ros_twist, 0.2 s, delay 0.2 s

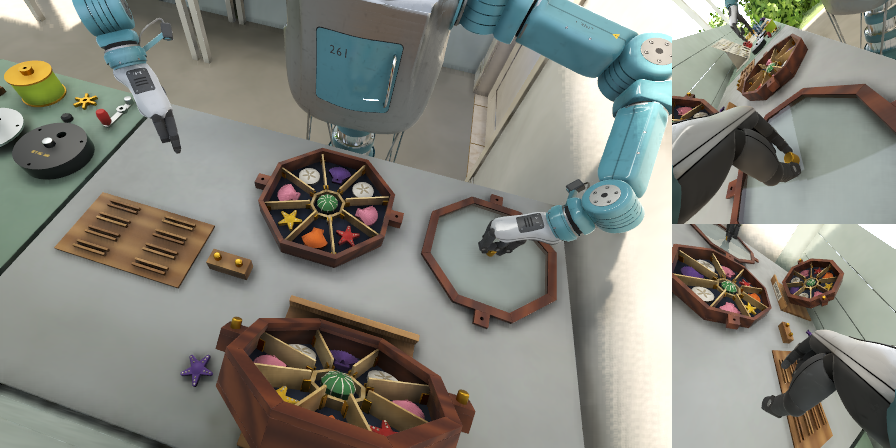R 465 -306 131, 0 0 -100, 71 71 0, 33, tips 15 13 125, 15 80 125, 6 43 74. L 461 388 27, 1 0 -100, -17 98 -1, 8, tips 15 -28 124, 16 -57 127, 6 -43 74. Base. Camera 885 115 629, -54 -8 -84, -26 96 7

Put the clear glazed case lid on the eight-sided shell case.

right_twist: {linear: {x: 0.000, y: 0.000, z: 0.000}, angular: {x: 0.00, y: 0.00, z: 0.00}}
right_gripper: {position: 0.033}
right_thumb: {thumb_x: 0.000, thumb_y: 0.000, thumb_z: 0.000}
right_index: {index_x: 0.000, index_y: 0.000, index_z: 0.000}
right_middle: {middle_x: 0.000, middle_y: 0.000, middle_z: 0.000}
left_twist: {linear: {x: -0.002, y: 0.001, z: 0.037}, angular: {x: 0.00, y: 0.00, z: 0.00}}
left_gripper: {position: 0.000}
left_thumb: {thumb_x: 0.001, thumb_y: -0.016, thumb_z: -0.005}
left_index: {index_x: 0.001, index_y: 0.011, index_z: -0.005}
left_middle: {middle_x: 0.001, middle_y: 0.000, middle_z: -0.007}
cmd_vel: {linear: {x: 0.000, y: 0.000}, angular: {z: 0.00}}
